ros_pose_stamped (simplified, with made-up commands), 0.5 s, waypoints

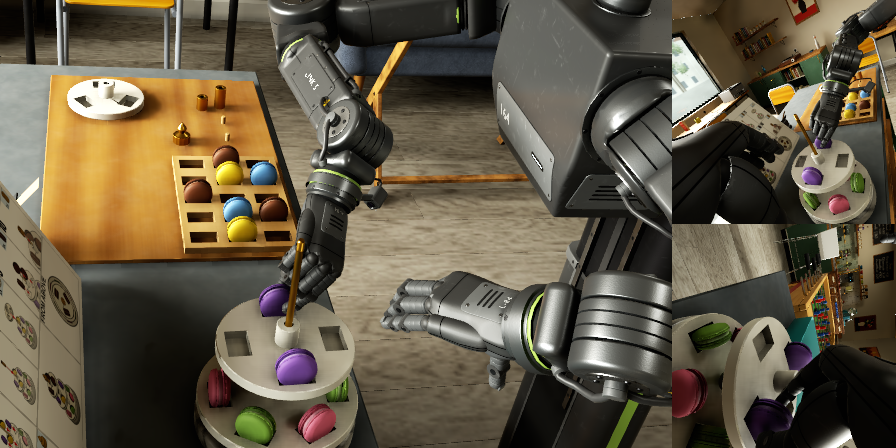R 428 137 147, 56 8 -83, -9 100 4, 16, tips 13 17 105, 13 54 106, 6 37 58, -8 35 52, -18 34 47. L 336 376 298, -3 -36 -93, -66 71 -25, 81, tips 13 10 103, 18 -89 104, 3 -90 105, -11 -90 102, -24 -88 86. Base. Camera 616 906 804, -24 -79 -57, -97 19 14
right_pose: {position: {x: 0.4281, y: 0.1371, z: 0.1473}, orientation: {x: -0.036, y: 0.955, z: 0.033, w: 0.294}}
right_gripper: {position: 0.0156}
right_thumb: {thumb_x: 0.0130, thumb_y: 0.0174, thumb_z: 0.1050}
right_index: {index_x: 0.0127, index_y: 0.0541, index_z: 0.1063}
right_middle: {middle_x: 0.0057, middle_y: 0.0369, middle_z: 0.0581}
right_ring: {ring_x: -0.0079, ring_y: 0.0350, ring_z: 0.0517}
right_little: {little_x: -0.0179, little_y: 0.0336, little_z: 0.0467}
left_pose: {position: {x: 0.3364, y: 0.3759, z: 0.2977}, orientation: {x: 0.345, y: -0.921, z: 0.166, w: 0.079}}
left_gripper: {position: 0.0806}
left_thumb: {thumb_x: 0.0126, thumb_y: 0.0104, thumb_z: 0.1033}
left_index: {index_x: 0.0177, index_y: -0.0890, index_z: 0.1042}
left_middle: {middle_x: 0.0033, middle_y: -0.0895, middle_z: 0.1052}
left_ring: {ring_x: -0.0105, ring_y: -0.0901, ring_z: 0.1021}
left_little: {little_x: -0.0236, little_y: -0.0879, little_z: 0.0857}
base: {forward: 0.0000, left: 0.0000, turn_left: 0.000}

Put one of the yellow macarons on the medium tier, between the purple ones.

right_pose: {position: {x: 0.4264, y: 0.0913, z: 0.1762}, orientation: {x: -0.025, y: 0.976, z: 0.016, w: 0.214}}
right_gripper: {position: 0.0205}
right_thumb: {thumb_x: 0.0130, thumb_y: 0.0170, thumb_z: 0.1049}
right_index: {index_x: 0.0127, index_y: 0.0617, index_z: 0.1052}
right_middle: {middle_x: 0.0057, middle_y: 0.0369, middle_z: 0.0619}
right_ring: {ring_x: -0.0079, ring_y: 0.0338, ring_z: 0.0548}
right_little: {little_x: -0.0179, little_y: 0.0336, little_z: 0.0476}
left_pose: {position: {x: 0.3364, y: 0.3758, z: 0.2978}, orientation: {x: 0.346, y: -0.920, z: 0.166, w: 0.079}}
base: {forward: 0.0001, left: 0.0001, turn_left: 0.000}
